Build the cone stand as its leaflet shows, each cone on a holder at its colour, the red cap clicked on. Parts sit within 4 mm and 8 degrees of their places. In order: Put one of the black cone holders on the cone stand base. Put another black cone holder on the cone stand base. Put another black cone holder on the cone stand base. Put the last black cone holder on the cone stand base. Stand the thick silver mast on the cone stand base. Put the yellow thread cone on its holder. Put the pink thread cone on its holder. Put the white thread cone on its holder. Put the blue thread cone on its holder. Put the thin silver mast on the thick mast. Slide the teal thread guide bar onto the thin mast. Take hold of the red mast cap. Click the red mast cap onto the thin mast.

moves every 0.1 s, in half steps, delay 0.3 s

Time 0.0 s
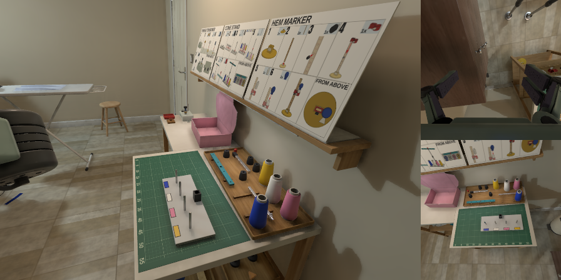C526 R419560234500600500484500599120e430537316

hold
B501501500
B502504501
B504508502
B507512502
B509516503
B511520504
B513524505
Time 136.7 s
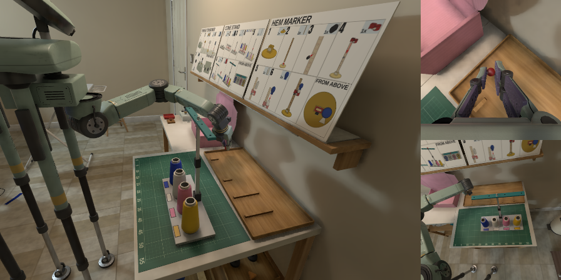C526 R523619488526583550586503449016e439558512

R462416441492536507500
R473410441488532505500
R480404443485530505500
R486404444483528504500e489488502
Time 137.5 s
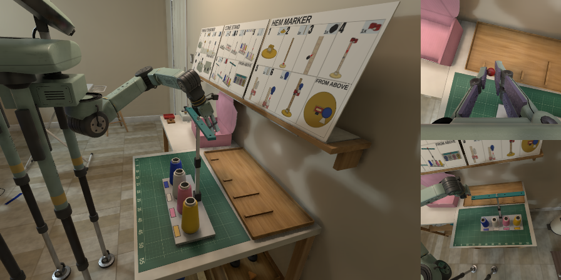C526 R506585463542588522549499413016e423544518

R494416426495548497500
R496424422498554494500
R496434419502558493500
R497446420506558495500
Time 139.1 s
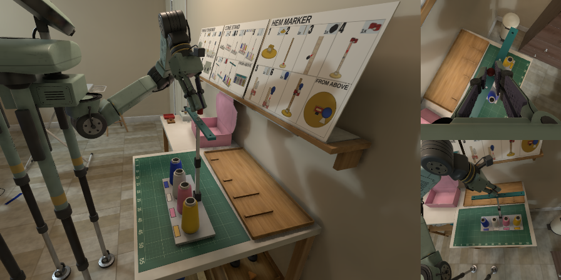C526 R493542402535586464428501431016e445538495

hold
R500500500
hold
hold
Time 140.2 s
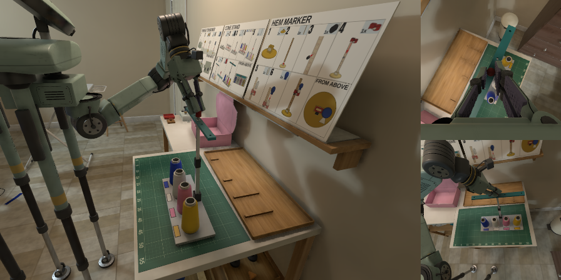C526 R492544401535586463427501432016e445540496

hold
R500508500
R500514500
R500512500
R501512502
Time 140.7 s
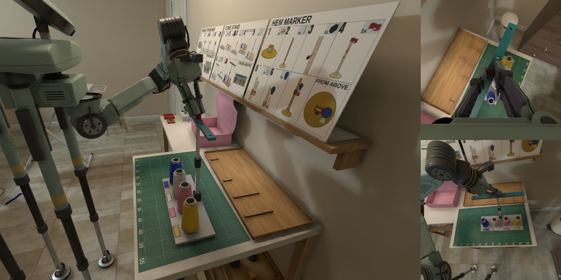C526 R492546401535586463427500432016e445540496

hold
hold
R502504499
R502496499
R502490499
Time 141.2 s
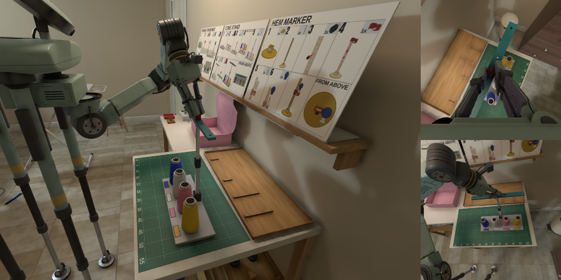C526 R492547402535586463427501432016e445541497

R500486500
R500490500
R500494500
hold
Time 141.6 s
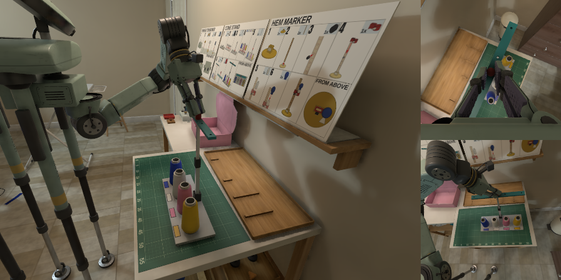C526 R492546401534586463427500432016e445540496

hold
hold
hold
hold
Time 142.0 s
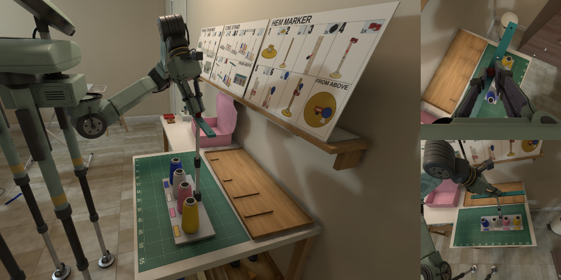C526 R492544401535586463427500432016e445540496

R500504500
R500510500
R500512500
R500510500
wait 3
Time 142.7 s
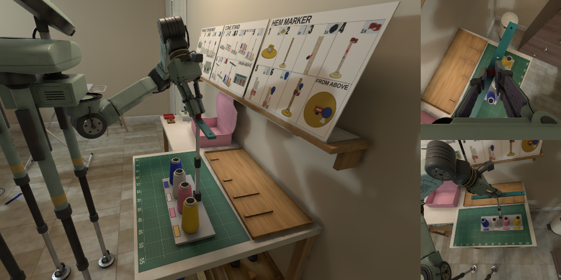C526 R492546401535586463427500432016e445540496

R500500500500500500516
hold
hold
hold
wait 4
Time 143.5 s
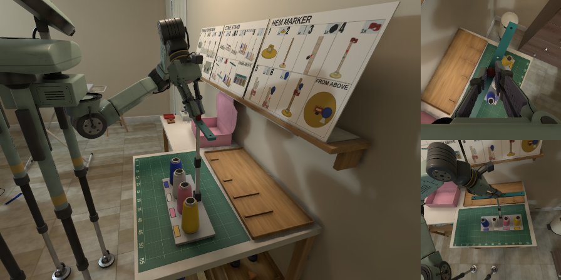C526 R492547401535586463427500432016e445541497

hold
hold
hold
hold
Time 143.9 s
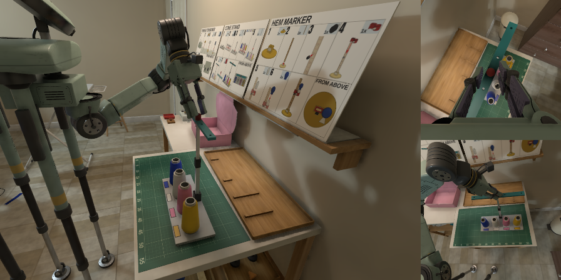C526 R492547401535586463427500432032e445541497

R500482500
R498464501
R494458505496502498500
R486468515493502495528
R471474533490502488500
R450474546489502481500e465530560
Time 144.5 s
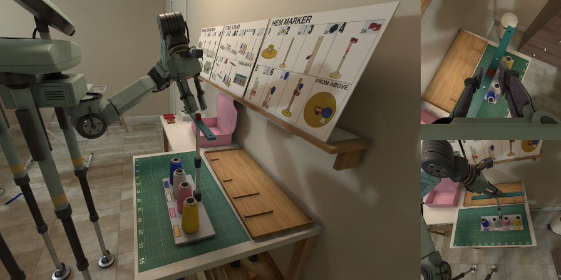C526 R492542402535586463427500432032e445539496

R434470552492498475500
R432472546499494474500
R441480530503496479500
R458490515502500487500
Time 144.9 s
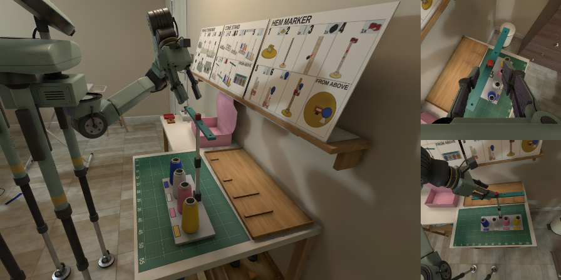C526 R484536409543579456426503433050e440541503

R481498506500502494500
hold
hold
hold
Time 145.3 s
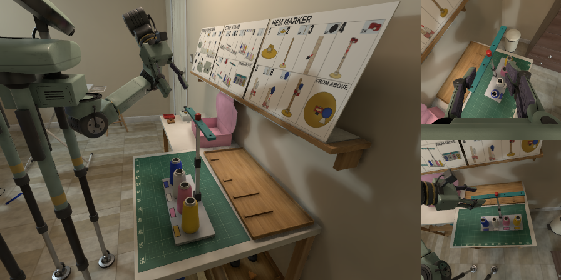C526 R474532415554573458429513431060e431542512

hold
hold
hold
hold
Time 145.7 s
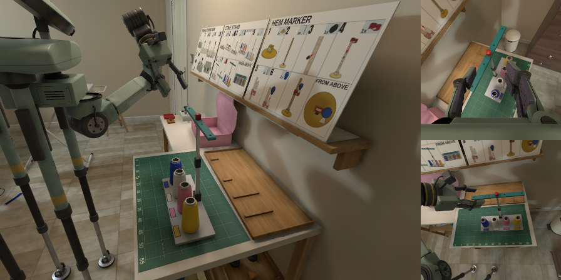C526 R473532415554573458428513432060e431543512

hold
hold
hold
hold
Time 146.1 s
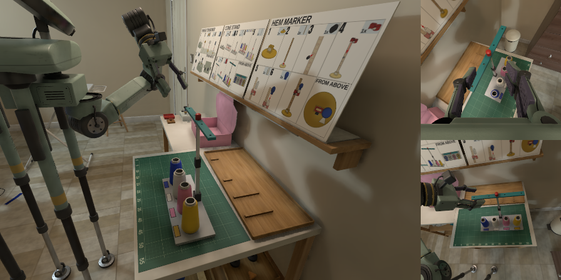C526 R473532415554573458428513432060e431543512

done
